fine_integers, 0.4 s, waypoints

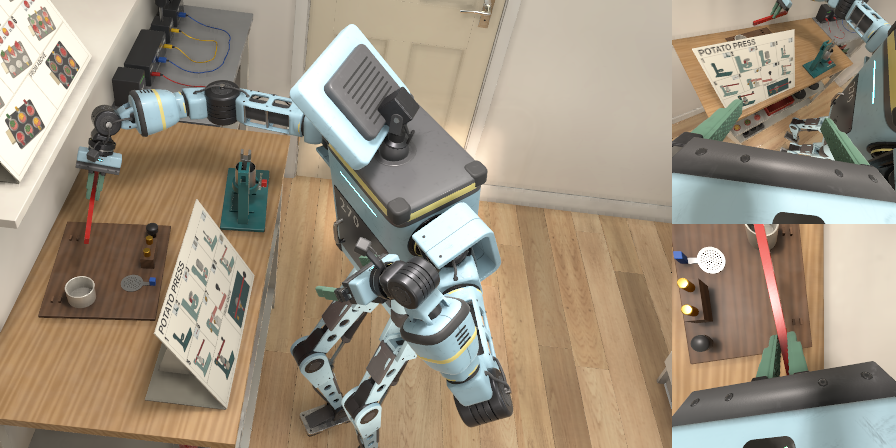R 625 -493 147, 36 29 -89, 90 -36 25, 11. L 309 255 444, 16 -76 -62, -97 -25 5, 110. Base. Camera 896 1042 1533, -41 -59 -70, -87 49 10
62538,-49346,14704,-24586,-17713,-7431,1143,30909,25450,44416,19258,-14524,8767,11000,0,0,0

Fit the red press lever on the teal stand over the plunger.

62454,-49359,14813,-24583,-17713,-7462,0,30801,25436,44448,19265,-14534,8773,11000,-6381,-6946,409
